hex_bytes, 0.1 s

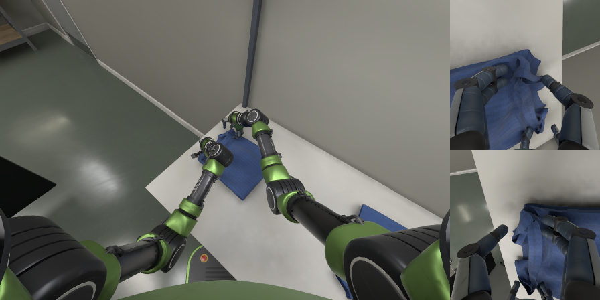R 27 775 616, -26 94 22, 74 34 -58, 56, tips 0 -37 146, 12 36 146, -12 35 147. L -96 776 468, -21 94 26, -46 -33 82, 55, tips 0 37 145, 12 -36 147, -12 -36 147. Base. Head 0 57. Camera 1622, 0 84 54, 100 0 0

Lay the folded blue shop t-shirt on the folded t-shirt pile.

8037B28048008008008E280080080080080080080080080081C84C8078008008008EB800800800800800800800800800800800800800800
